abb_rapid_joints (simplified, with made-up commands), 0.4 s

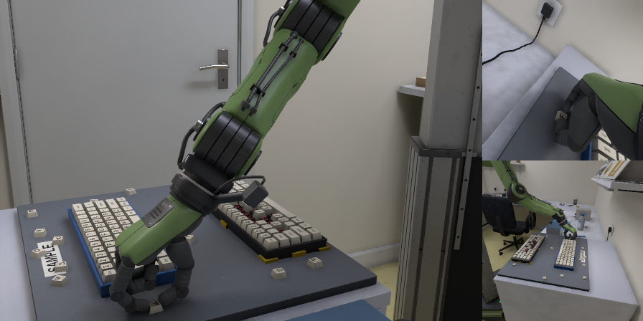R joints 1 33 61 -42 61, 411 -524 12, 0 -2 -100, 57 -82 2, 4, tips 17 32 107, 18 59 108, 6 44 71, -10 41 63. Torso joints 930. Base. Camera 954 -338 364, -95 -14 -28, -14 99 1
MoveAbsJ [0.7,32.9,61.2,-41.7,60.5], v10, fine, tool0;
g_MoveTo 4.2;
Set_thumb [17.4,32.2,106.5];
Set_index [18.1,59.1,108.4];
Set_middle [6.0,43.7,70.7];
Set_ring [-9.5,40.6,63.1];
Set_torso [929.9];
Set_base [0.0,0.0,0.0];

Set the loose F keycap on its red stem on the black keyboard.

MoveAbsJ [-0.8,33.8,64.3,-42.5,60.2], v40, fine, tool0;
g_MoveTo 0.4;
Set_thumb [18.4,34.2,105.5];
Set_index [19.1,55.1,106.3];
Set_middle [6.0,43.8,69.3];
Set_ring [-9.5,40.6,61.4];
